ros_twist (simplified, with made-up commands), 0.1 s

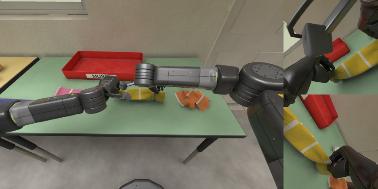R 549 -77 91, 1 -41 -91, 100 -1 1, 0, tips 16 44 122, 21 58 125, 4 57 124, -13 54 122, -28 56 109. L 553 125 97, 41 -6 -91, -91 2 -42, 0, tips 16 -44 123, 22 -55 126, 4 -54 124, -13 -49 121, -28 -52 109. Base. Head 0 40. Camera 141 0 512, 68 0 -74, 0 -100 0

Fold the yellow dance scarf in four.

right_twist: {linear: {x: -0.071, y: -0.002, z: -0.062}, angular: {x: 0.00, y: 0.00, z: 0.00}}
right_gripper: {position: 0.000}
right_thumb: {thumb_x: 0.000, thumb_y: 0.000, thumb_z: 0.000}
right_index: {index_x: 0.000, index_y: 0.000, index_z: 0.000}
right_middle: {middle_x: 0.000, middle_y: 0.000, middle_z: 0.000}
right_ring: {ring_x: 0.000, ring_y: 0.000, ring_z: 0.000}
right_little: {little_x: 0.000, little_y: 0.000, little_z: 0.000}
left_twist: {linear: {x: -0.076, y: -0.003, z: -0.065}, angular: {x: 0.00, y: 0.00, z: 0.00}}
left_gripper: {position: 0.000}
left_thumb: {thumb_x: 0.000, thumb_y: 0.000, thumb_z: 0.000}
left_index: {index_x: 0.000, index_y: 0.000, index_z: 0.000}
left_middle: {middle_x: 0.000, middle_y: 0.000, middle_z: 0.000}
left_ring: {ring_x: 0.000, ring_y: 0.000, ring_z: 0.000}
left_little: {little_x: 0.000, little_y: 0.000, little_z: 0.000}
cmd_vel: {linear: {x: 0.000, y: 0.000}, angular: {z: 0.00}}
head: {pan: 0.00, tilt: 0.00}
